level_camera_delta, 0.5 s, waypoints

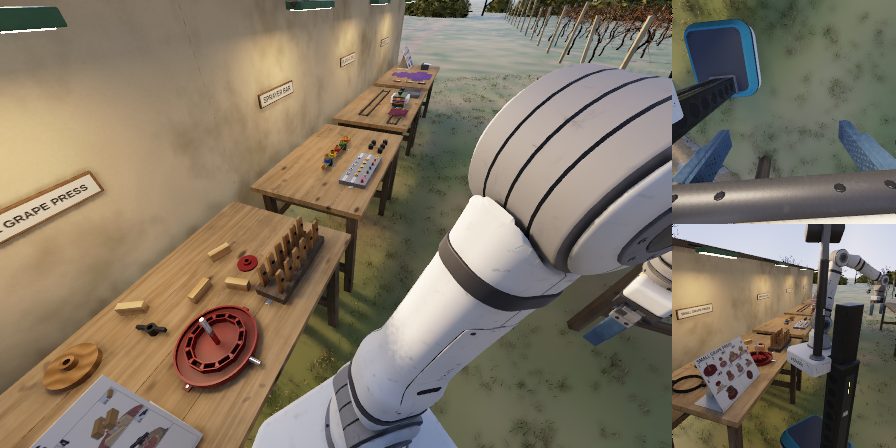R 486 424 220, 0 100 0, 86 0 50, 110. Base. Camera 844, 0 67 74, 100 0 0

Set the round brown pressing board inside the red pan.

R501500498500500500500 B524500499
